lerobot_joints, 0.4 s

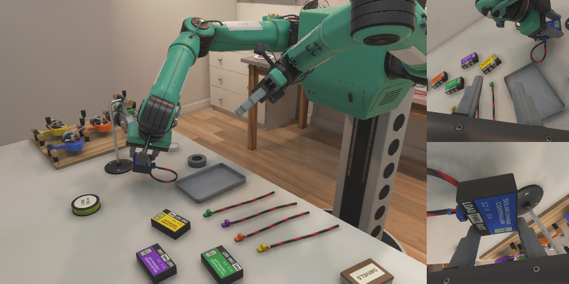R joints 97 5 -119 57 -94 99 -13, 728 -151 871, 1 -62 -78, 89 -35 29, 49. L joints 114 14 -111 133 -136 99 86, 506 22 1011, 89 4 -45, -25 -79 -56, 40. Torso joints 556. Camera 1035 723 1335, -48 -77 -43, -84 54 -2
{"right_j1.pos": 96.9, "right_j2.pos": 4.7, "right_j3.pos": -119.1, "right_j4.pos": 57.3, "right_j5.pos": -93.9, "right_j6.pos": 99.2, "right_j7.pos": -13.4, "right_grip.pos": 45, "left_j1.pos": 113.7, "left_j2.pos": 13.5, "left_j3.pos": -110.7, "left_j4.pos": 133.5, "left_j5.pos": -136.3, "left_j6.pos": 99.4, "left_j7.pos": 86.3, "left_grip.pos": 37, "t1.pos": 556.2}

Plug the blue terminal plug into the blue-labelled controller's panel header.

{"right_j1.pos": 93.3, "right_j2.pos": 4.8, "right_j3.pos": -120.1, "right_j4.pos": 54.1, "right_j5.pos": -95.0, "right_j6.pos": 96.5, "right_j7.pos": -15.2, "right_grip.pos": 36, "left_j1.pos": 113.6, "left_j2.pos": 13.6, "left_j3.pos": -110.8, "left_j4.pos": 133.5, "left_j5.pos": -136.4, "left_j6.pos": 99.4, "left_j7.pos": 86.3, "left_grip.pos": 37, "t1.pos": 556.3}
